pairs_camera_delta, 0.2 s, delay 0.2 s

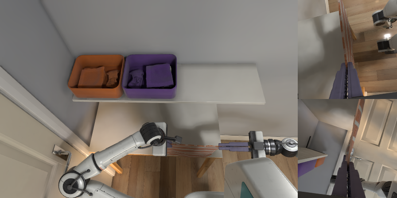R 321 211 891, -95 5 30, -6 93 -35, 3. L 92 208 921, 34 35 88, -5 93 -35, 3. Base. Camera 1923, -8 -51 -86

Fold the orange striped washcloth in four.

R: position x=+2 y=+29 z=+25 rotation rx=-1.8 ry=-0.4 rz=-0.2 grip=+2 | L: position x=+3 y=+29 z=+25 rotation rx=-1.8 ry=-0.1 rz=+0.3 grip=+2 | base forward=+0 left=+0 turn_left=+0.0
